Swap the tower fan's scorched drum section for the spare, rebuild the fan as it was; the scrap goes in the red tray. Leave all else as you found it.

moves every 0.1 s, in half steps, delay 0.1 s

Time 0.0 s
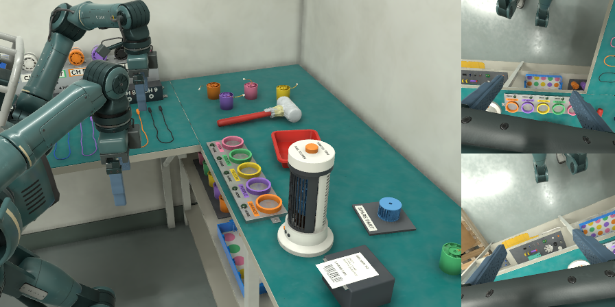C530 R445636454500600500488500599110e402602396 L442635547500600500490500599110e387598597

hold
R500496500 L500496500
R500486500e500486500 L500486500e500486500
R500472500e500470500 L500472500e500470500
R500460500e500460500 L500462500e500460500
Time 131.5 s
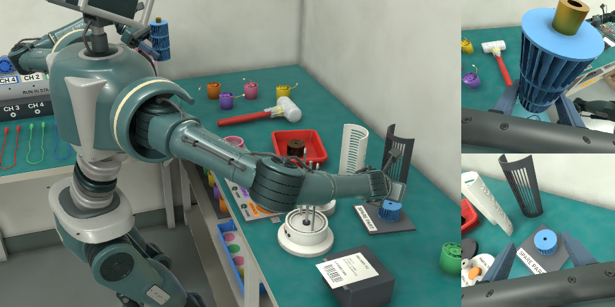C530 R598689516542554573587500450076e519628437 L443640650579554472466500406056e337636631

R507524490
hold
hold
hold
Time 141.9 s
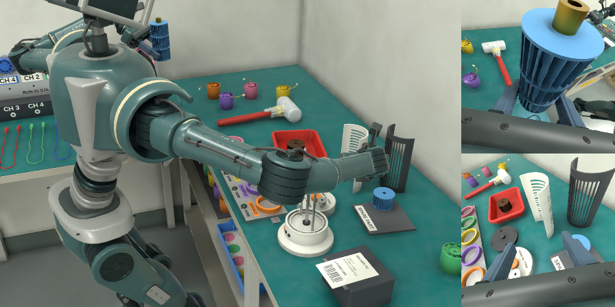C530 R584680531516555582598501480076e521625439 L443640650579554472466500406056e337636631

R565556433501550498500
R561554440498540499500
R545546456498524499500
R528534473500510500500
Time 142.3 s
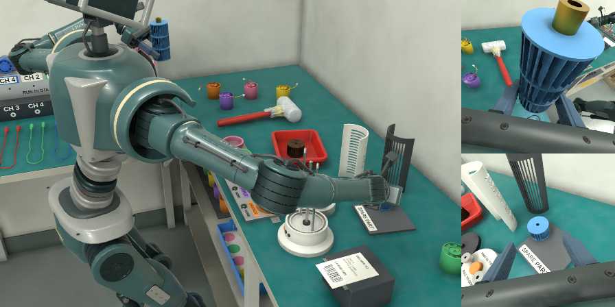C530 R596691518540555574588500452076e519628438 L443640650579554472466500406056e337636631

R515518486500504500500
hold
hold
R499500502
R499502504e505494506
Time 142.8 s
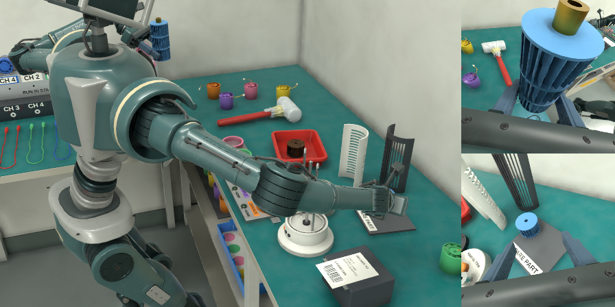C530 R598693516541555573587500451076e520630438 L443640650579554472466500406056e337636631

R501506520
R501510537
R500518549
R503520556
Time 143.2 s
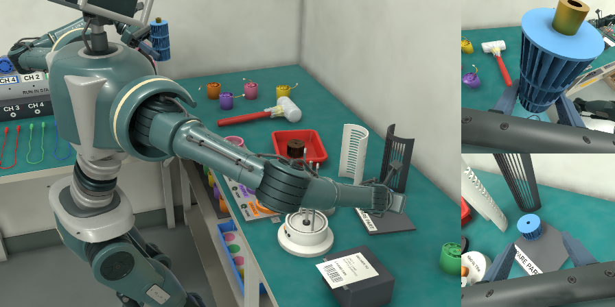C530 R598695522541555573587501451076e523630443 L443640650579554472466500406056e337635630

R507526553498500499500
R510530548
R513530538
R514528529
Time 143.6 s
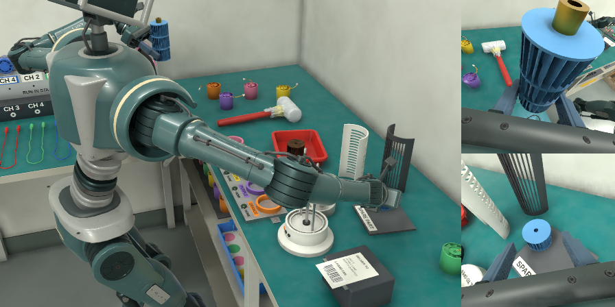C530 R600701533541555573587500451076e527635451 L443640650579554472466500406056e337635630

R513526524
R512522521
R511522520
R510518517
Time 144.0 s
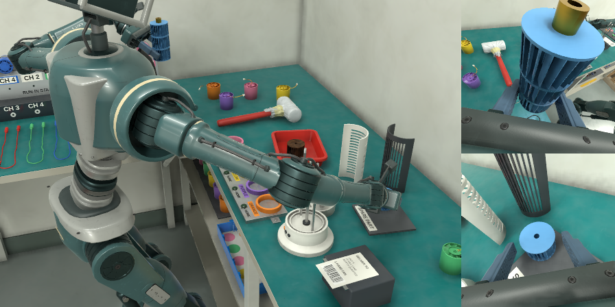C530 R603707538541555573587500451076e529640458 L443640650579554472466500406056e337635631

R506512509
hold
hold
R498500499500500500495
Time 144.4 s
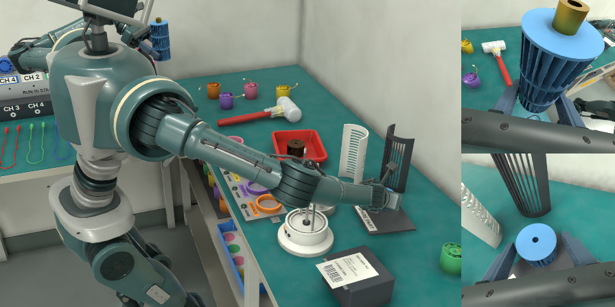C530 R604709540541555573587500451076e530641460 L443640650579554472466500406056e337635631

R500500500
R500500500500500500495
hold
R500500500501500498495
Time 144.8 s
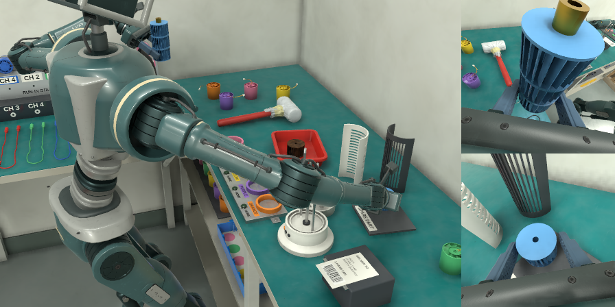C530 R604709540541555573587500451068e530641460 L443640650579554472466500406056e337635631

hold
R500500500500500500495
hold
R500500500500500500495
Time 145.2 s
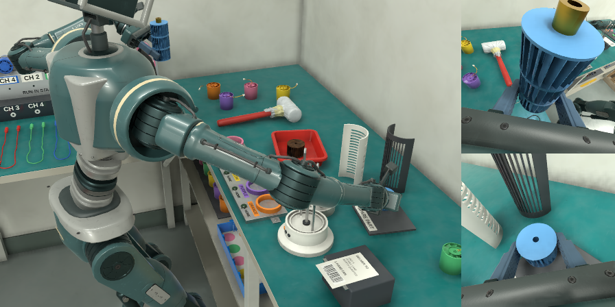C530 R604709540541554573587500451058e529642459 L443640650579554472466500406056e337635631

hold
R498500499500500500495
R498488499
R500476500
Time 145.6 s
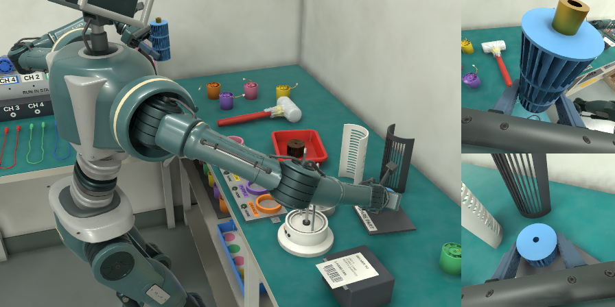C530 R604709540541555573587500451057e529641459 L443640650579554472466500406056e337635631

R502470501
R500474500
R500484500
hold
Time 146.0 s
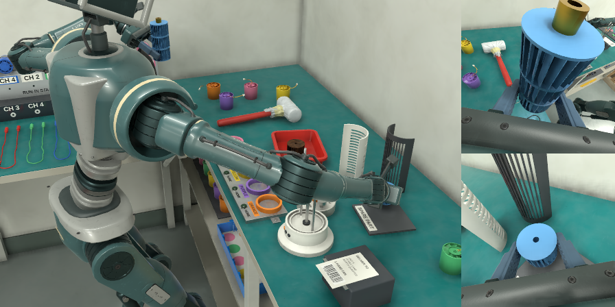C530 R604703540541554573587500451057e530637457 L443640650579554472466500406056e337635631

hold
hold
R494484501
R492466497
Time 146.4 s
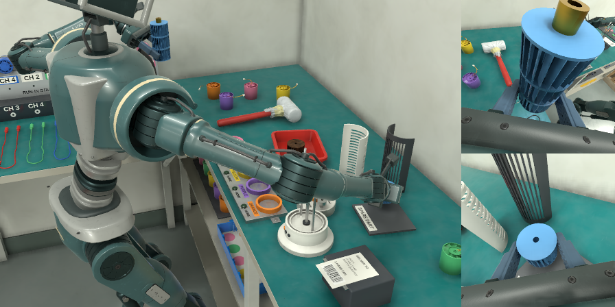C530 R603701540541554573587500451057e530636457 L443640650579554472466500406056e337635631

R508450474499496502500
R529442452499490502500
R543436435502484501500
R547434428500478500500e503484502
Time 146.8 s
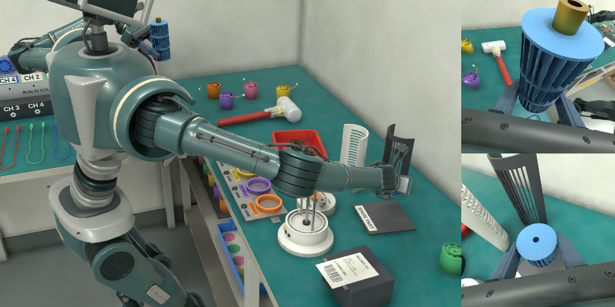C530 R608689531536555575590500457057e529630453 L443640650579554472466500406056e337635631

R544432433500474500500
R536426440500470500500
R515422454500470500500
R491418477500472500500
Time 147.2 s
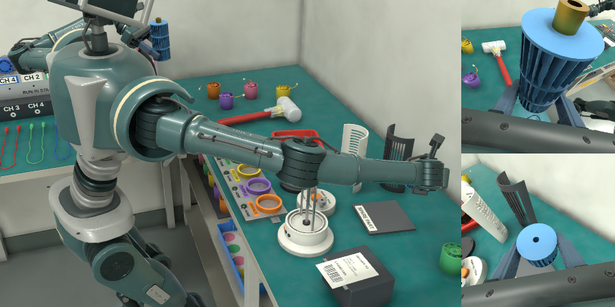C530 R616673518520555581597500477057e532627459 L443640650579554472466500406056e337635631

R462426510500472500500
R434440542502470501500
R419452561501468503500
R413462569499468502500
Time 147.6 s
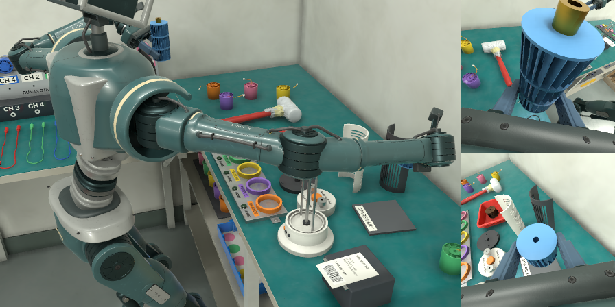C530 R603659525501555584600500499057e531621456 L443640650579554472466500406056e337635631

R413472573500468500500e497480491 Le499500502
R412476575502468501500
R414480575502468501500
R413482576500468500500
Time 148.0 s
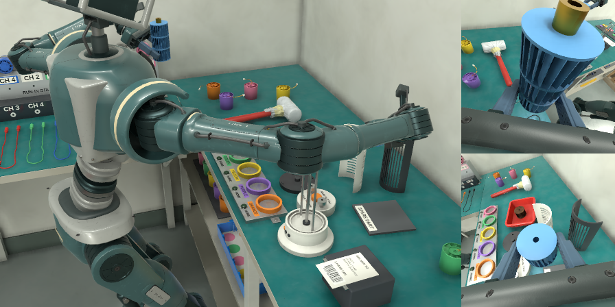C530 R584654541481555581597500523057e531618456 L443640650579554472466500406056e337635631

R413484576500468500500
R413484576502468501500
R414486575502468501500e514488539
R414488575500468500500 Le503508499
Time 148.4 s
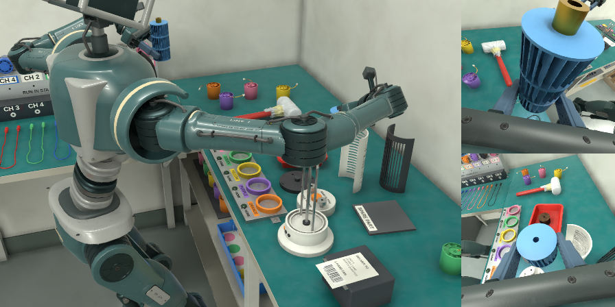C530 R565651557462554575589500546057e533616462 L443640650579554472466500406056e337635631

R416486576500468500500
R417488574499468502500
R416490573500470500500
R417490574500472500500
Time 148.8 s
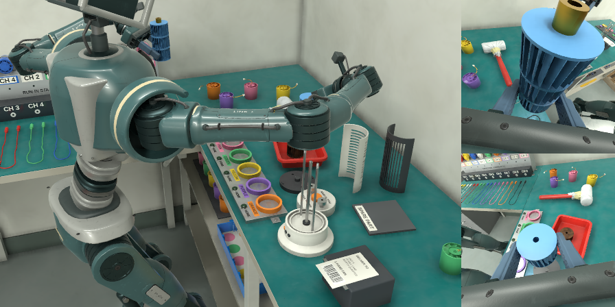C530 R546648574445555563575500566057e537615475 L443640650579554472466500406056e338636631

R417490574500474500500e505490567
R418490577500480500500e502488567
R421488576500488500500e498486559
R422488578
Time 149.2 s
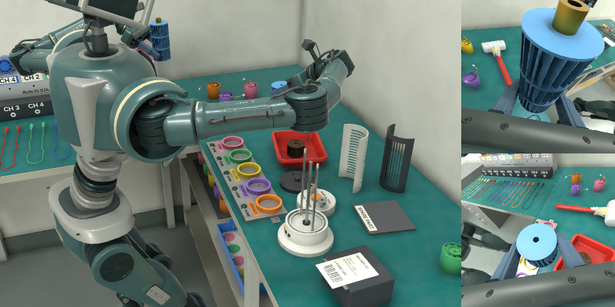C530 R528646590436555554564500577057e537612490 L443640650579554472466500406056e338636631

R422488578
R421488579
R423486576
R427484571e484480562
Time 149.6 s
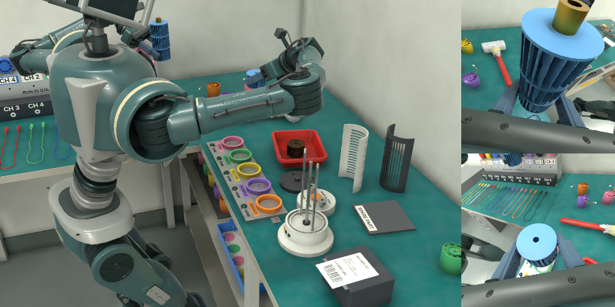C530 R510643607436555553564500577057e535610503 L443640650579554472466500406056e338637631

R441484557
R458486539
R480490518
R494496505
